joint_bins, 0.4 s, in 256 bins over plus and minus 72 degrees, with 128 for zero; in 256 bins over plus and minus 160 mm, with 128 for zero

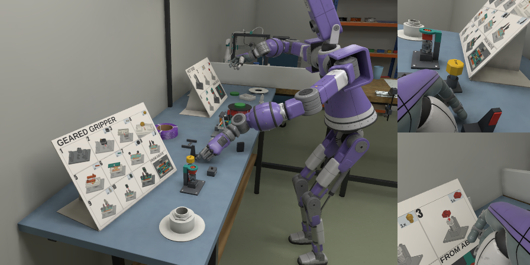R joints 100 87 -76 131 -142 76 -44, 497 -371 226, 66 24 -71, 34 -94 0, 30, tips 16 16 107, 16 78 108, 6 44 74, -10 40 66. L joints 90 43 -90 56 25 -37 139, 724 396 17, 66 -25 -70, -35 -94 0, 18, tips 15 -24 124, 15 -70 126, 7 -43 74, -10 -40 66. Torso joints 472. Base. Camera 774 1647 657, -3 -92 -39, -100 3 0

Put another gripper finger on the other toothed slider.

128 128 128 128 128 128 128 79 128 128 128 128 128 128 128 128 128 128 128 128 129 126 123 125 129 130 131 46 128 128 128 128 128 128 128 128 128 128 128 128 129 128 128 128
